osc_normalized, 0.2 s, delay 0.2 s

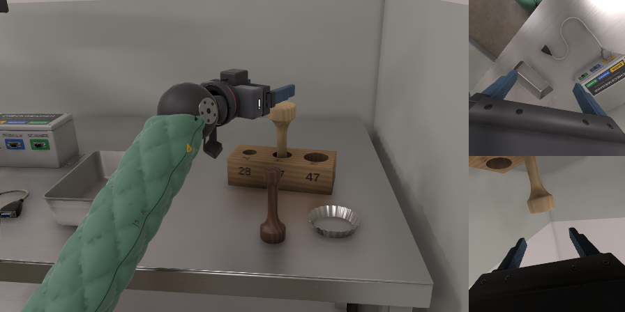R 1007 116 210, 89 45 -3, -45 89 0, 84. L 573 289 281, 0 0 -100, 0 100 0, 110. Camera 621 -559 396, 39 84 -38, 90 -44 -4

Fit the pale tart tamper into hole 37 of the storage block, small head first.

[-0.002, -0.001, 0.006, 0.000, 0.000, 0.000, -0.53, 0.000, 0.000, 0.000, 0.000, 0.000, 0.000, -1.00]
